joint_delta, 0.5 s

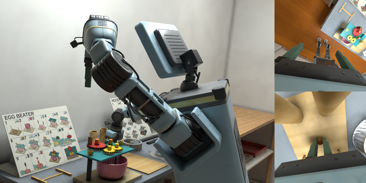R joints 102 61 -109 65 94 -59 25, 541 -549 846, 14 -5 -99, -33 -94 0, 18. L joints 152 31 -90 88 -53 112 -116, 406 161 1332, 0 0 -100, 0 -100 0, 110. Torso joints 465. Base. Camera -104 1510 1544, 24 -96 -16, -96 -26 9

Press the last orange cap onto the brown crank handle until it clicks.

R527516505547481474518482 L500501500501500500500500 B500500500
